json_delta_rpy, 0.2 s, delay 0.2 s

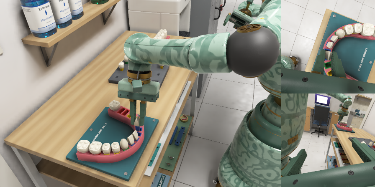R 305 -84 136, -18 98 -10, 89 20 41, 110. L 317 612 99, -13 32 -94, 92 40 1, 16. Camera -36 970 589, 54 -58 -61, -77 -64 -7

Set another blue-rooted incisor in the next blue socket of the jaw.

{"left": {"position": {"x": 0.1, "y": 0.3, "z": -14.9}, "grip": 0.00}}
